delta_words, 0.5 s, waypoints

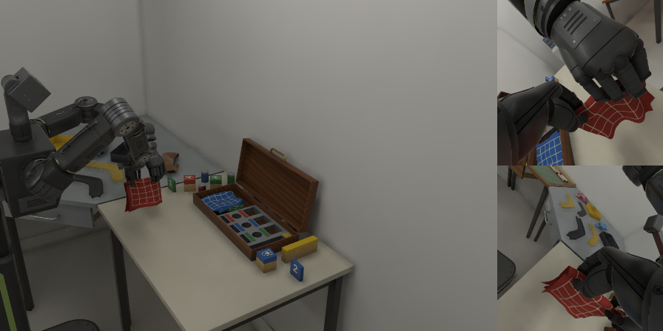R -446 859 1648, 0 100 0, -55 0 84, 2, tips 13 36 102, 17 51 105, 4 50 104, -11 47 103, -24 49 92. L -371 859 1698, 0 100 0, -55 0 84, 0, tips 14 -36 103, 17 -49 105, 3 -49 105, -11 -45 102, -23 -46 92. Base. Camera 1048, 1 42 91, 100 -2 0

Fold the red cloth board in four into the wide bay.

R right 0 close 2t501509496i500492497m500497499r500499500l500500500 L right 0 close 1t501488495i500509497m500503499r500501500l500500500 B500500500
